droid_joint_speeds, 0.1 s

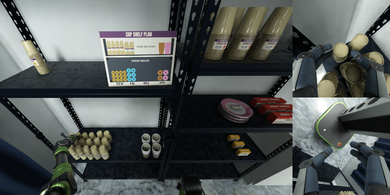R joints -5 -29 125 -6 -89 -140, 225 -175 742, -44 29 -85, -69 50 52, 44, tips 0 -31 145, 12 30 147, -12 30 146. L joints 40 29 46 52 -33 57, 634 662 723, 37 60 -71, 85 -52 0, 47, tips 0 33 145, 12 -32 147, -12 -32 147. Torso joints 579. Base. Head 0 38. Camera 119 2 1597, 79 0 -62, 0 -100 0

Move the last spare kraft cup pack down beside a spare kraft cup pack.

[-0.01, 0.00, 0.00, 0.00, 0.00, 0.00, 0.65, 0.000, 0.000, 0.000, 0.000, 0.000, 0.000, 0.000, 0.000, 0.000, -0.04, -0.32, 0.92, -0.55, -0.41, 0.71, 0.59, 0.000, 0.044, 0.001, 0.000, -0.042, 0.000, 0.000, -0.041, -0.001, 0.000, 0.000, 0.000, 0.00, 0.00, 0.00]
